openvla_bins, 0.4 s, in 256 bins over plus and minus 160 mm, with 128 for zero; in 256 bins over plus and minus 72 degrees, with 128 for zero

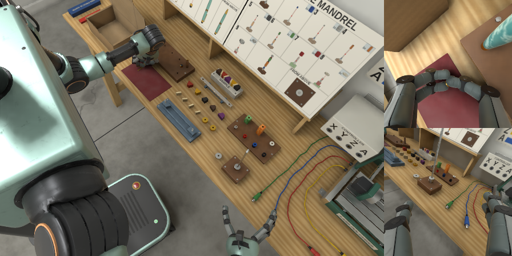R 175 263 796, 32 -61 72, 92 2 -40, 126, tips 0 -75 146, 12 74 147, -12 74 147. L -214 -285 1156, -32 18 93, 95 4 31, 0, tips 0 6 129, 12 -5 130, -12 -6 130. Base. Camera 927, 4 -44 -90

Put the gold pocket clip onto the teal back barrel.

128 128 128 128 128 128 255 128 128 128 128 128 128 128 128 128 128 127 124 128 128 128 1 128 128 128 128 129 127 128 129 128 128 128 128
